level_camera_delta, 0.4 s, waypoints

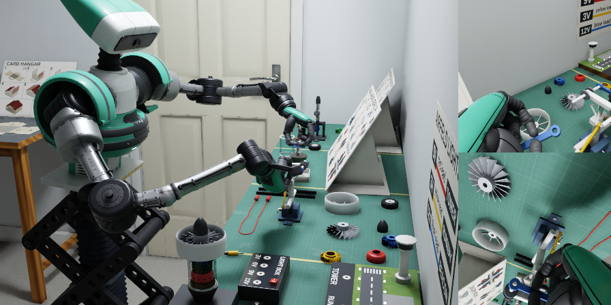R 154 466 1375, 52 -8 85, -5 99 13, 0, tips 17 36 106, 19 54 108, 6 46 62, -10 43 56, -22 42 51. L 195 459 1534, -13 86 -49, -88 14 46, 0, tips 18 -36 106, 20 -55 108, 6 -45 62, -10 -43 56, -22 -42 51. Base. Camera 617, -1 29 96, 100 2 0

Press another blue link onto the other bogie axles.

R499500502498472498500t500504499i501495496m500499501r500499501l500499501 L500500500t501495497i500504498m500501501r500501500l500500500 B500500500
